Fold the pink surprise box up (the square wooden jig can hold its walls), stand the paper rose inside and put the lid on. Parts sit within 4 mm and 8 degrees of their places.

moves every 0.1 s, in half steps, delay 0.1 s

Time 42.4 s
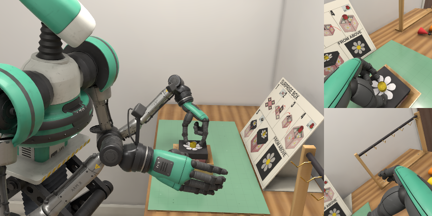C522 R525605423567540563569498428096t515488623i521606624m504606625r487607622l472604602e410641397 L529634513486593465407501538023t515480625i515427625m507457573r490460564l479461558e451645527

L513444557511514493500t500507500i500493500r500500502e560482566
L517454580511514493500t500513500i500487500e545476598
L516462590508512497500t500512500i500489500e533470607
L514466588508510497500e523466600
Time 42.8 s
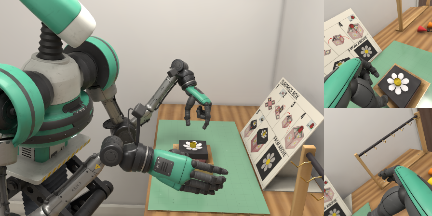C522 R525605423567540563569498428096t515488623i521606624m504606625r487607622l472604602e410641397 L532623526488596474412501547033t515486624i515419625m507456574r490460566l478461560e462642539

L515472578508508497500e512466591
L511480557e499470574
L507486537502504498500e493476556
L502492518502502498500e493486530
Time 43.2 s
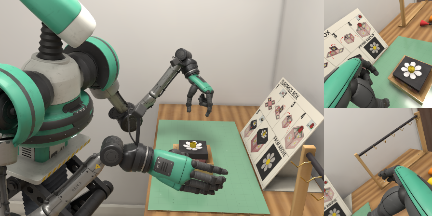C522 R525605423567540563569498428096t515488623i521606624m504606625r487607622l472604602e410641397 L534618541488597479414500551040t515491624i515416625m507456574r490460566l478461560e466635558

L501498506
hold
hold
hold
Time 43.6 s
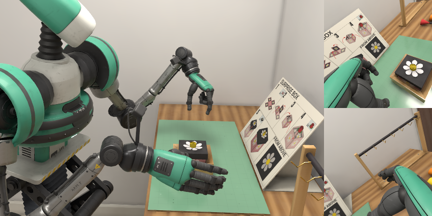C522 R525605423567540563569498428096t515488623i521606624m504606625r487607622l472604602e410641397 L535617542488597480414500552040t515491624i515416625m507456574r490460566l478461560e465633562

hold
hold
hold
hold
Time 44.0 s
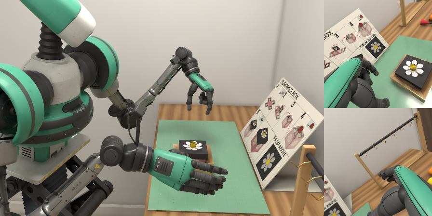C522 R525605423567540563569498428096t515488623i521606624m504606625r487607622l472604602e410641397 L535617542488597480414500552040t515491624i515416625m507456574r490460566l478461560e465633562

hold
